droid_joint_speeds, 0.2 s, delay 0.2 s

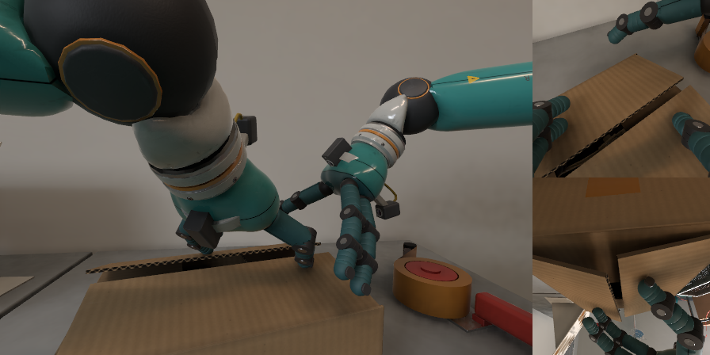R joints 45 87 -30 117 -62 54 40, 431 -212 137, 13 68 -72, -98 18 0, 126, tips 0 -101 126, 12 101 130, -12 101 129. L joints 100 27 -79 114 -144 69 -20, 446 -167 138, 55 -51 -67, -73 -68 -8, 99, tips 0 58 145, 12 -57 147, -12 -60 146. Torso joints 441. Base. Camera 185 -43 245, 88 -47 -9, -47 -88 0

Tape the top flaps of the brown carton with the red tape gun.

[-0.07, 0.12, 0.07, -0.04, 0.12, 0.05, -0.11, 0.00, 0.000, 0.000, 0.000, 0.000, 0.005, 0.000, 0.000, 0.000, 0.000, -0.01, -0.01, -0.01, -0.02, -0.02, -0.02, 0.00, 0.23, 0.000, 0.000, 0.000, 0.000, 0.000, 0.000, 0.000, 0.006, 0.000, 0.000, 0.000, 0.000, 0.00]
